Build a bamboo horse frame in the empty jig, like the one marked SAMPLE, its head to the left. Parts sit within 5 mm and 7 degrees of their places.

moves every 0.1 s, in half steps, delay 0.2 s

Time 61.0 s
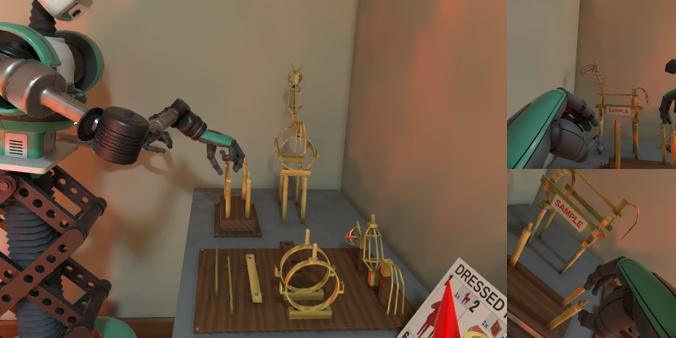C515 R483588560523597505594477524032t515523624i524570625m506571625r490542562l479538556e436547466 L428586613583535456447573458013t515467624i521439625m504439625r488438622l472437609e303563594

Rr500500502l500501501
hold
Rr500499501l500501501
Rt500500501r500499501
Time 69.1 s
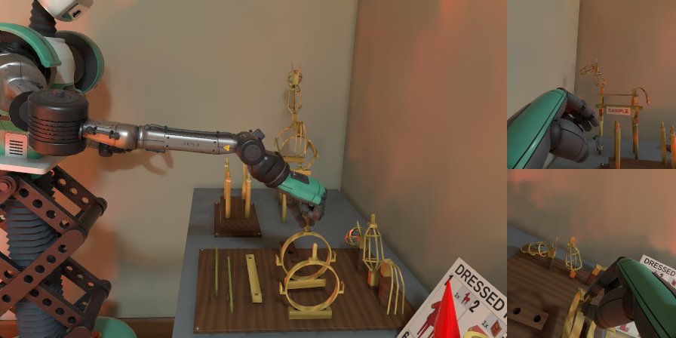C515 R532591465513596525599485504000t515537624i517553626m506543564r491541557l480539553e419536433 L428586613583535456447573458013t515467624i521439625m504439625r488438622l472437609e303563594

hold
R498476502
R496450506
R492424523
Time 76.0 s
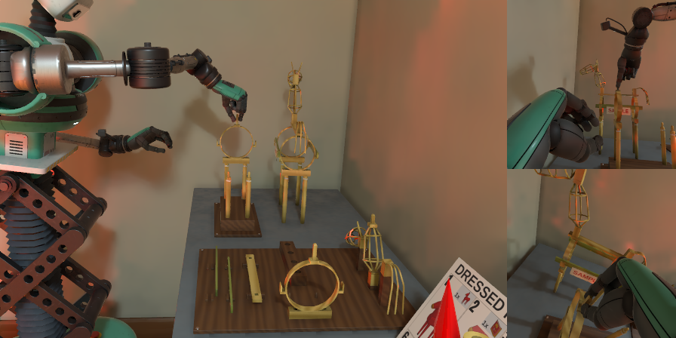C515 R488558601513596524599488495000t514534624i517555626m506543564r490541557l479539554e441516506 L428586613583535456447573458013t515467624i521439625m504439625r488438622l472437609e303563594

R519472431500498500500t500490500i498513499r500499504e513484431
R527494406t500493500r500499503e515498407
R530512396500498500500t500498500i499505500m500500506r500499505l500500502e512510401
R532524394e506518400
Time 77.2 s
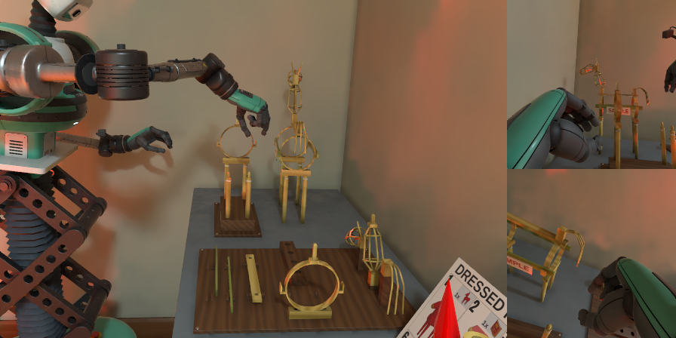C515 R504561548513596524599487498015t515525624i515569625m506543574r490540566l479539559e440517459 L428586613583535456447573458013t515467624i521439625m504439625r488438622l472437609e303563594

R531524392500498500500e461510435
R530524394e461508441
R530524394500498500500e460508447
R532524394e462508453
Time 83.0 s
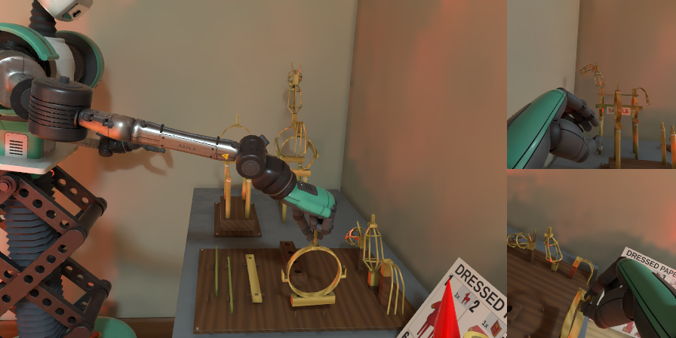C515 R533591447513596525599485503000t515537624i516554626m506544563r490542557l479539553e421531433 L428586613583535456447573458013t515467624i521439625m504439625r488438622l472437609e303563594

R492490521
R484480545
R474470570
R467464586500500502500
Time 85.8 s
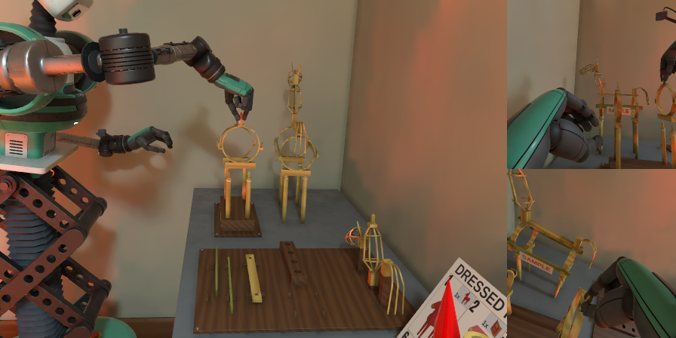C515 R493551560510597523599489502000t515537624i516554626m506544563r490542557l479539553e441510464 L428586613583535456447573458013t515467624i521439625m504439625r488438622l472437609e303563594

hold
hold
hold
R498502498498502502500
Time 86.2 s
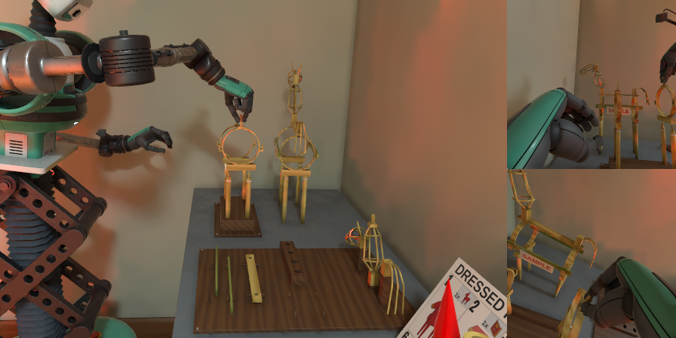C515 R493552560510597523599489502000t515537624i516554626m506544563r490542557l479539553e441511464 L428586613583535456447573458013t515467624i521439625m504439625r488438622l472437609e303563594

R496502500496502504500
hold
R498500500498500502500
hold
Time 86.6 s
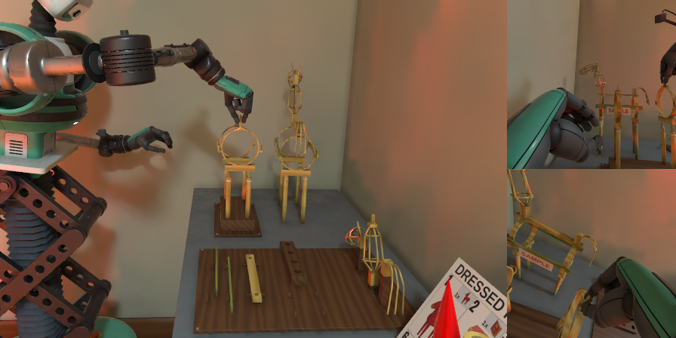C515 R492553560509597521600491501000t515537624i516554626m506544563r490542557l479539553e441511465 L428586613583535456447573458013t515467624i521439625m504439625r488438622l472437609e303563594

hold
R500500502
hold
R498500502
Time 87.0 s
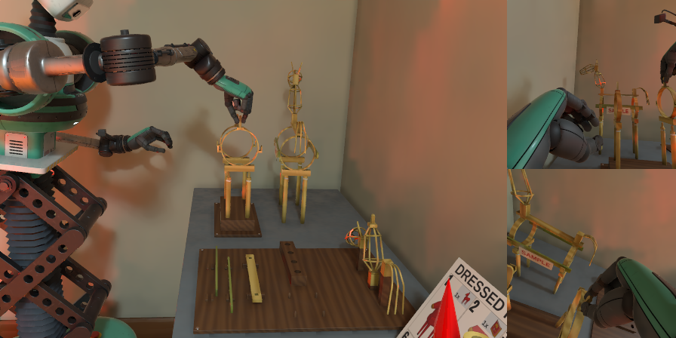C515 R492553559508597521600491501000t515537624i516554626m506544563r490542557l479539553e441510465 L428586613583535456447573458013t515467624i521439625m504439625r488438622l472437609e303563594

hold
hold
hold
R500504500
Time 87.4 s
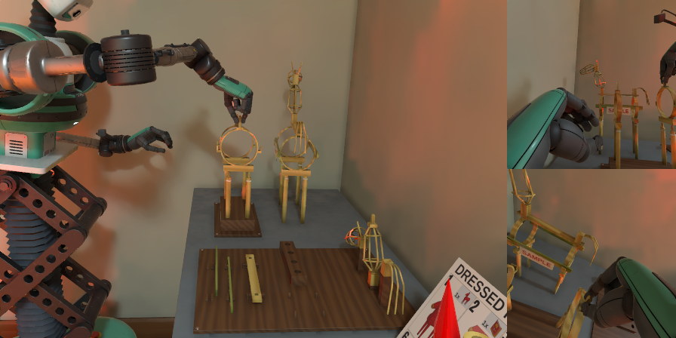C515 R492553560508597521600491501000t515537624i516554626m506544563r490542557l479539553e441511465 L428586613583535456447573458013t515467624i521439625m504439625r488438622l472437609e303563594

R500508500
R500514500
R502518498
R502522498502500502500
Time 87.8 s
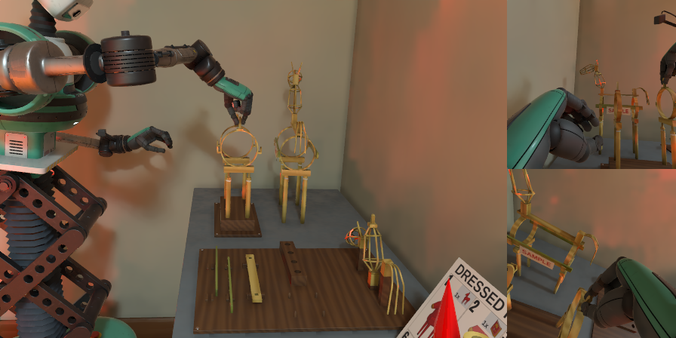C515 R492554560508597521600491501000t515537624i516554626m506544563r490542557l479539553e441511465 L428586613583535456447573458013t515467624i521439625m504439625r488438622l472437609e303563594

R502528496
hold
Rl500499501
Rt501507498
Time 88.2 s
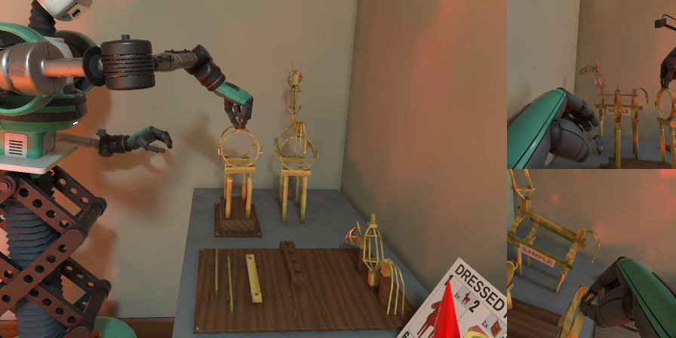C515 R492557559508597522600492501000t516537624i517553625m506544563r490542557l479539553e441513465 L428585613583535456447573458013t515467624i521439625m504439625r488438622l472437609e303563594

R502504502
Rt501507498
R498498500
R498496500
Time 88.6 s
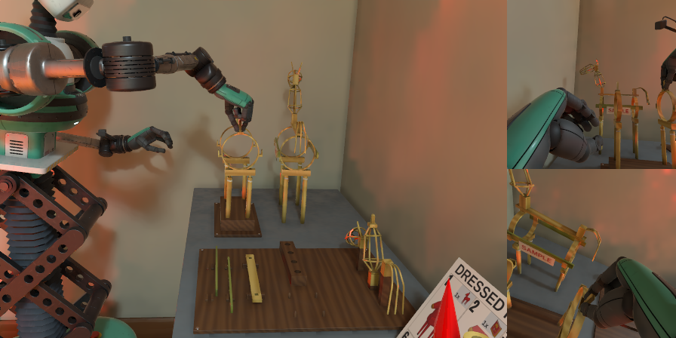C515 R492559559507597522600492501000t516536624i517553625m506544563r490542557l479538554e441513465 L428586613583535456447573458013t515467624i521439625m504439625r488438622l472437609e303563594

hold
hold
hold
R498484500
R498474500
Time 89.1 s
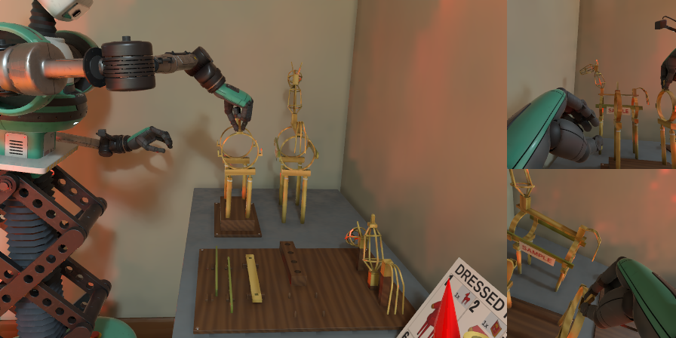C515 R492558559507597522600492501000t515536625i517553625m506544563r490542557l479538554e441513465 L428586613583535456447573458013t515467624i521439625m504439625r488438622l472437609e303563594

R498478500
R500490500
hold
hold
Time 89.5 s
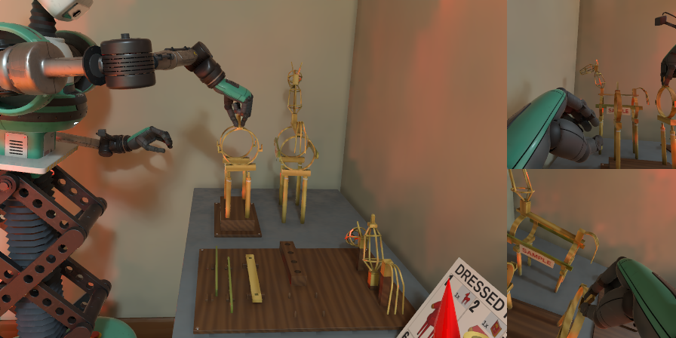C515 R492555559508597522600492501000t515536625i517553625m506544563r490542557l479538554e441512465 L428586613583535456447573458013t515467624i521439625m504439625r488438622l472437609e303563594

hold
hold
R500500500
hold
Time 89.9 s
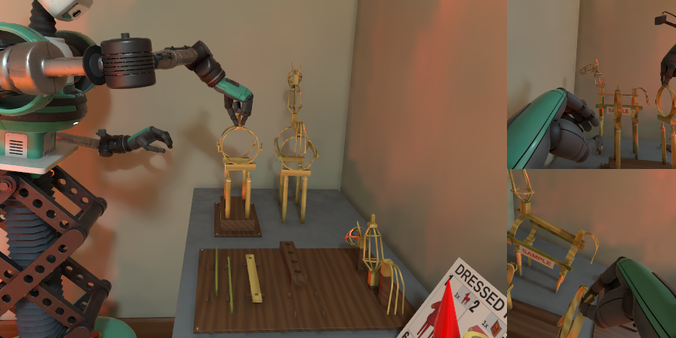C515 R492555559507597522600492501000t515536625i517553625m506544563r490542557l479538554e441512465 L428586613583535456447573458013t515467624i521439625m504439625r488438622l472437609e303563594

hold
R504504502498498504500
R506506502497496510500
hold
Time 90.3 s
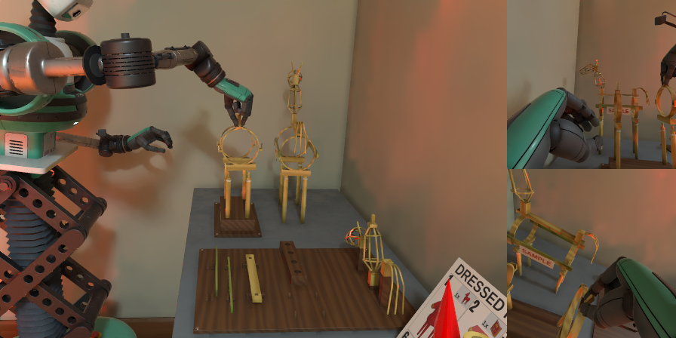C515 R492555559508597522600492501000t515536625i517553625m506544563r490542557l479538554e441512465 L428586613583535456447573458013t515467624i521439625m504439625r488438622l472437609e303563594

R502500500
hold
hold
R498498498
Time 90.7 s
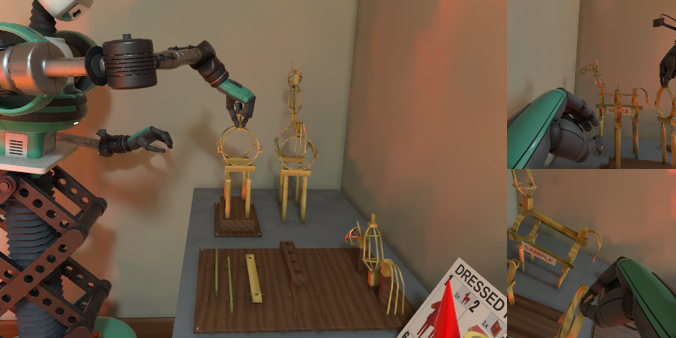C515 R493556560503598521600497503000t515536625i517553625m506544563r490542557l479538554e441512466 L428586613583535456447573458013t515467624i521439625m504439625r488438622l472437609e303563594

hold
hold
R498498500
hold
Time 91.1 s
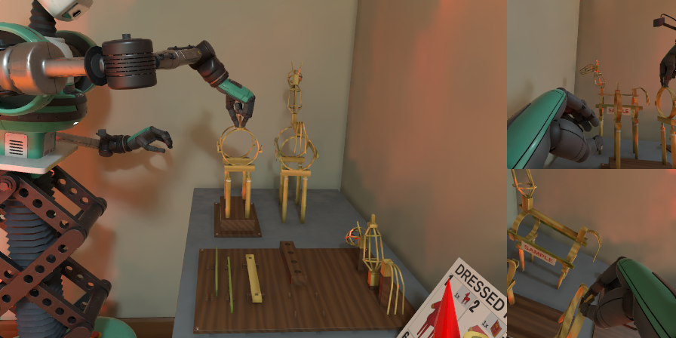C515 R492556560503598521600496503000t515536625i517553625m506544563r490542557l479538554e441512466 L428586613583535456447573458013t515467624i521439625m504439625r488438622l472437609e303563594

hold
R498502500e500492502
R498508500
R500514500
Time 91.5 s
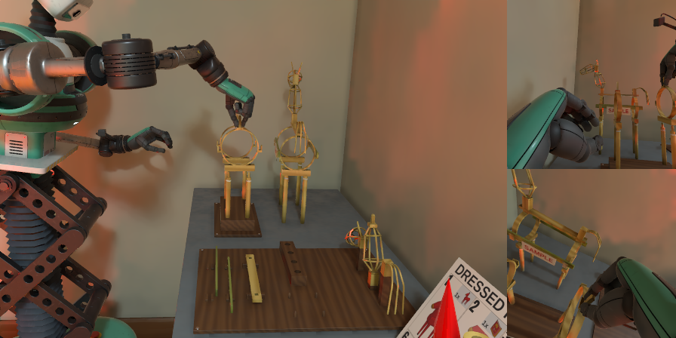C515 R492555560503598521600496503000t515536625i517553625m506544563r490542557l479538554e441512466 L428586613583535456447573458013t515467624i521439625m504439625r488438622l472437609e303563594

R500520498500500502500
R502520498
R502518498500500502500
R502512500
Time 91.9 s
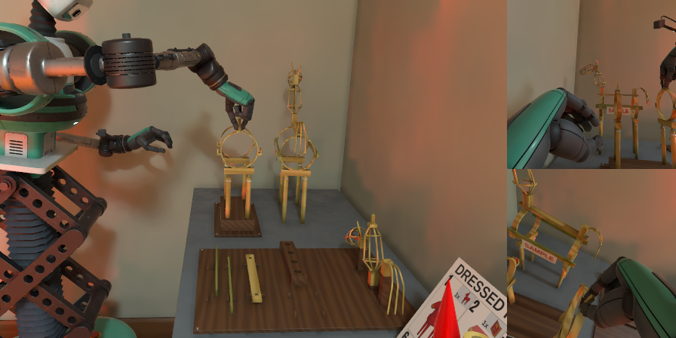C515 R492558560503598521600497503000t515536625i517553625m506544563r490542557l479538554e441512466 L428586613583535456447573458013t515467624i521439625m504439625r488438622l472437609e303563594

hold
hold
hold
Rt501504499i501495498
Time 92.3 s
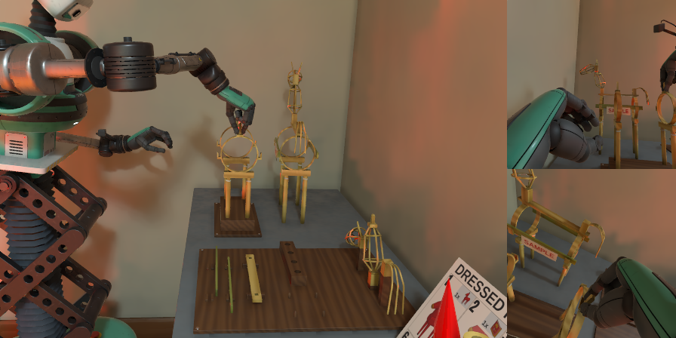C515 R492561559502598521600498503000t515536625i517553625m506544563r490542557l479538554e442514466 L428586613583535456447573458013t515467624i521439625m504439625r488438622l472437609e303563594

R500498500t500499500i500499500
Ri500501500
R500494500t500499500i500502500
R498478500t500498500i500502500
R498460500t500497500i499503500
R498452498t500493500i499510500m500500503r500500502l500500502
R500454498t500492500i499512500m500499504r500497503l500500503
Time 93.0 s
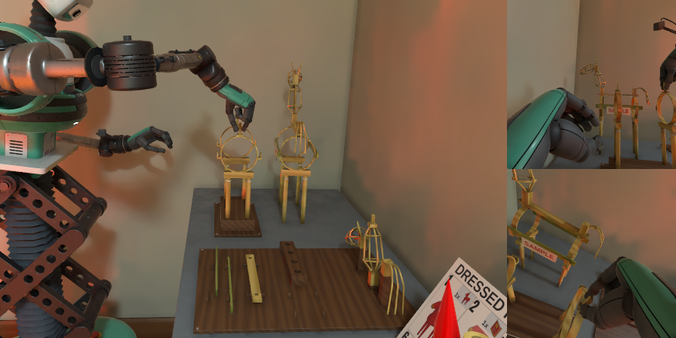C515 R492558560502598521600498503002t515533625i517555626m506544563r490542557l479538554e441513466 L428586613583535456447573458013t515467624i521439625m504439625r488438622l472437609e303563594

R500470500t500495500i499510500m500498505r500499506
Rm500499506r500500504l501500502
Rr500500503l501500502
Rm500501504r500500502
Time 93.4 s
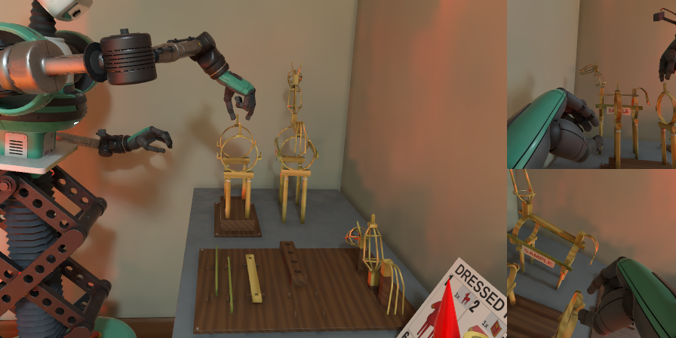C515 R492550559502598520600498503014t515525625i515567625m506543568r490540562l478538557e441510466 L428586613583535456447573458013t515467624i521439625m504439625r488438622l472437609e303563594

Rm500500502r500500502
Rt500496500i500505501m500500505l500501501
Rt499485502i501516502m499504523
Rt500472501i504528501m498526544r500500501l500501501
Rt500469498i507526499m498554545
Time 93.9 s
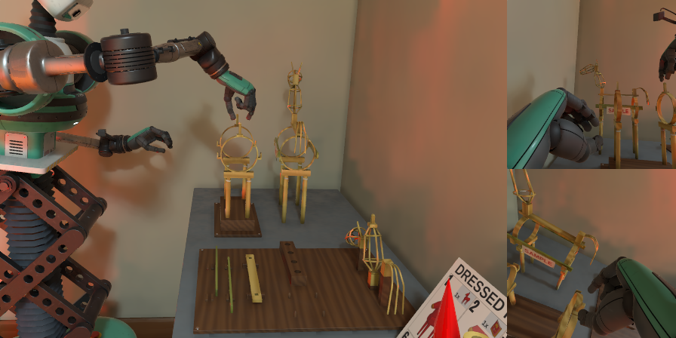C515 R492550559502598520600498503016t515524625i515570626m507543574r490540565l479538559e441510466 L428586613583535456447573458013t515467624i521439625m504439625r488438622l472437609e303563594

Rt501478496i506520496m500552526r500500501
Rt500489497i505510497m502536507
Rm502517500
hold
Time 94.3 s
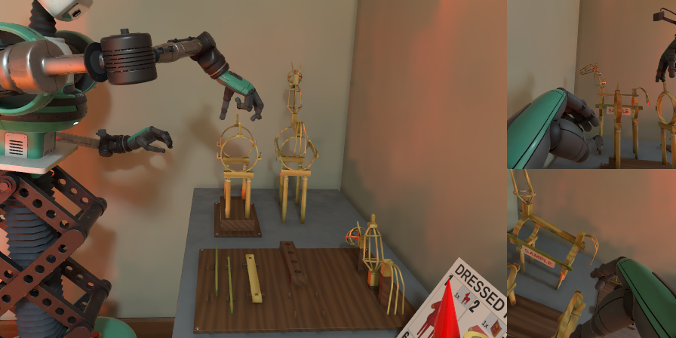C515 R492550559502598520600498503088t515492624i521601626m504590625r490540566l478539559e441510466 L428586613583535456447573458013t515467624i521439625m504439625r488438622l472437609e303563594

hold
R499496488t500502501i500499500m500497500
R498498472t500508502i500494500m500491500e492492475
R500522450t500511502i500491500m500488500
